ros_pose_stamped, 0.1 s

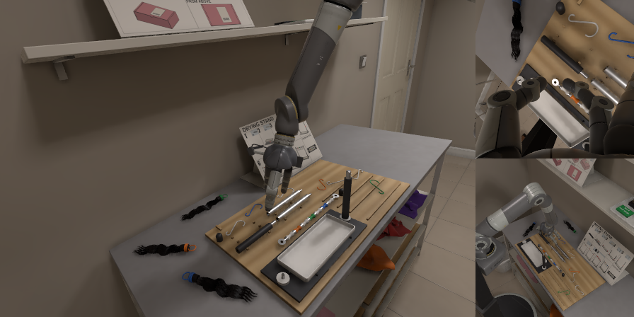R 583 -27 148, 13 38 -91, 28 -90 -34, 26, tips 0 -26 176, 30 124 157, 0 24 178, -30 125 157. Base. Camera 314 541 588, 49 -76 -42, -86 -49 -12
pose: {position: {x: 0.5830, y: -0.0268, z: 0.1484}, orientation: {x: -0.970, y: -0.126, z: -0.091, w: 0.186}}
gripper: {position: 0.0261}
thumb: {thumb_x: 0.0000, thumb_y: -0.0257, thumb_z: 0.1756}
index: {index_x: 0.0303, index_y: 0.1244, index_z: 0.1573}
middle: {middle_x: 0.0000, middle_y: 0.0237, middle_z: 0.1782}
ring: {ring_x: -0.0303, ring_y: 0.1246, ring_z: 0.1567}
base: {forward: 0.0000, left: 0.0000, turn_left: 0.000}

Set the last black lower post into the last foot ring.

pose: {position: {x: 0.5994, y: -0.0195, z: 0.1208}, orientation: {x: -0.921, y: -0.306, z: -0.146, w: 0.191}}
gripper: {position: 0.0263}
thumb: {thumb_x: 0.0000, thumb_y: -0.0263, thumb_z: 0.1757}
index: {index_x: 0.0303, index_y: 0.1244, index_z: 0.1574}
middle: {middle_x: 0.0000, middle_y: 0.0239, middle_z: 0.1774}
ring: {ring_x: -0.0303, ring_y: 0.1245, ring_z: 0.1568}
base: {forward: -0.0001, left: 0.0000, turn_left: 0.000}
